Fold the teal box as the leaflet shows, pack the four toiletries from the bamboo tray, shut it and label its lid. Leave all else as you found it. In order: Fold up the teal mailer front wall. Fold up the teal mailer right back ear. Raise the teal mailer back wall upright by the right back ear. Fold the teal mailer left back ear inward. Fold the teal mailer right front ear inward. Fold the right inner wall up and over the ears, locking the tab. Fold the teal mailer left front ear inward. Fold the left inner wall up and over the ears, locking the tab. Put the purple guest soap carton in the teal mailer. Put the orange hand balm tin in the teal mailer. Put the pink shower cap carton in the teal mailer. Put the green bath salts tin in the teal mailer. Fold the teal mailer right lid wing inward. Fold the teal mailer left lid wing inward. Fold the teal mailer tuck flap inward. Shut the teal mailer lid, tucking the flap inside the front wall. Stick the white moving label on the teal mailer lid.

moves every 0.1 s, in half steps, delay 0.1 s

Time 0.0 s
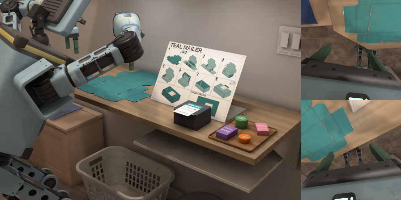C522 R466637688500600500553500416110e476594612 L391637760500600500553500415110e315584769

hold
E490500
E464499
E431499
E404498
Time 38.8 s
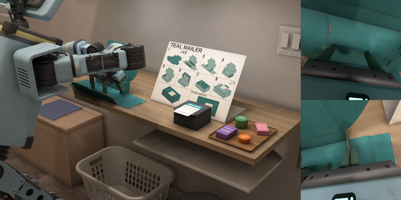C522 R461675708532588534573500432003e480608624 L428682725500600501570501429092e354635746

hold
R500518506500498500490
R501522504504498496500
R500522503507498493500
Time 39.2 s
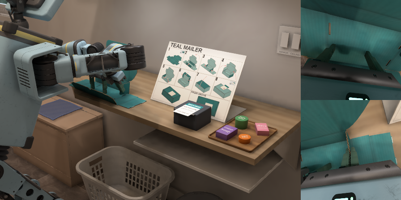C522 R461675707534587535573499431003e480608624 L428682725500600501570501429091e354635745

R500522503507498493500
R500520506506498495500
R500518506504498496500
R500516506501498499500
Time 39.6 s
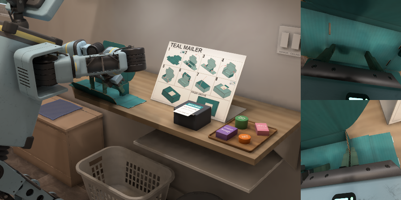C522 R460676707540582541573499431002e481610623 L428682725500600501570501429091e354635746

R503516506
hold
hold
R501516507 L493518501
R501518507 L490498504494494500492
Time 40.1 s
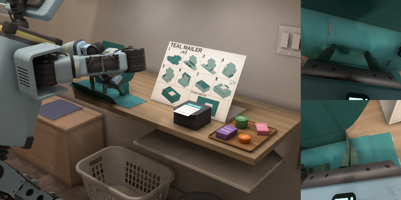C522 R460676707540581542573499431002e481610623 L428682725500600501571501429092e354635746

L488486511489494494500
L487478518485496487485
L479482528482498481500
R501518501 L473486536478498479483
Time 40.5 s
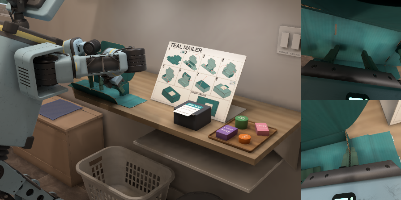C522 R460676708541581543573499432002e481610624 L425679728506600493572491431069e349636748

L469492543477498478500
R501520501 L469496543478500477482
L467500544475500476500
L466502545475500476482
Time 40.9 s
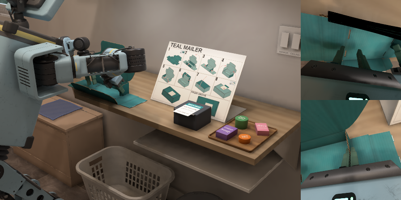C522 R460676708541581543573499432002e481610623 L417676737523594476569467435037e332639754

L464504547475498476500
L466502545475498476487
L474502543480500478500e445508499
L483504540482500481500
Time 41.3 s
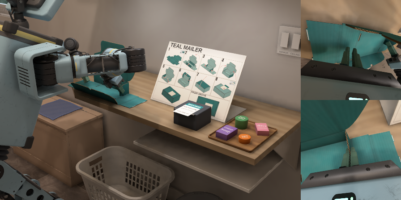C522 R460676708541581543573499432002e481611623 L410676747540583460561444444009e315644755

L496508545482500484500
L508510553484500485491
L521510557485498484500
L528512556486498485500
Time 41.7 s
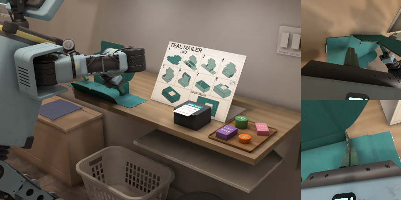C522 R460676708541581543573499432002e481611623 L409677757550571450553430452000e311646754

L535512547
L543510534499500499500
L538508517
L528506501
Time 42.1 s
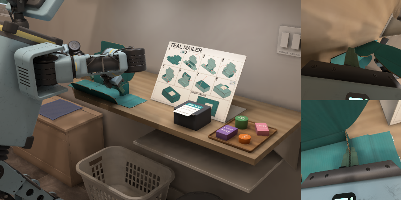C522 R460676708541581543573499432002e481611623 L417679766553566447549425456000e322646753

L529504484
L531506469501500499500
L510506466510500490500
L484504468520498481500
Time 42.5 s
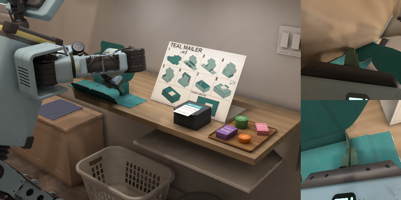C522 R460676708541581543573499432002e481611623 L423680761554566448548425455000e327647752

L474500467528498480500e414516501
L482498463529498484500
R501518499 L493498466523498492500
L500502473518496499500
